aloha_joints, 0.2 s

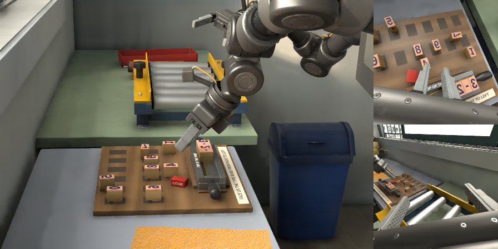R joints 15 52 15 127 -55 4 -120, 515 -301 220, 67 73 -13, 73 -62 30, 110. L joints 112 33 -125 122 -44 -27 -31, 562 178 72, 54 -22 -81, -37 -93 0, 24. Torso joints 585. Base. Camera 515 1311 512, 4 -94 -33, -100 -5 2
[1.962, 0.583, -2.175, 2.136, -0.771, -0.468, -0.541, 0.22, 0.258, 0.907, 0.261, 2.212, -0.961, 0.063, -2.098, 1.00, 0.585, 0.000, 0.000, 0.000]

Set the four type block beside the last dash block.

[1.982, 0.415, -2.208, 2.076, -0.961, -0.494, -0.052, 0.22, 0.259, 0.907, 0.261, 2.212, -0.961, 0.063, -2.098, 1.00, 0.585, 0.000, 0.000, 0.000]
